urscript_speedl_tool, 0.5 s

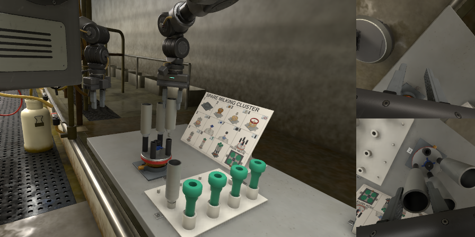R -10 196 820, 0 100 0, -98 0 20, 41. L -326 246 944, 0 100 0, 45 0 89, 35. Base. Camera 460, 2 29 96, 100 -7 0

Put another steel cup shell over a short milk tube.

speedl(in_tool([0.000, 0.000, 0.057, 0.00, 0.00, 0.00]), a=5) # right
rq_move(182) # right
speedl(in_tool([0.000, 0.000, 0.000, 0.00, 0.00, 0.00]), a=5) # left
rq_move(174) # left
set_base([0.000, 0.000, 0.000])
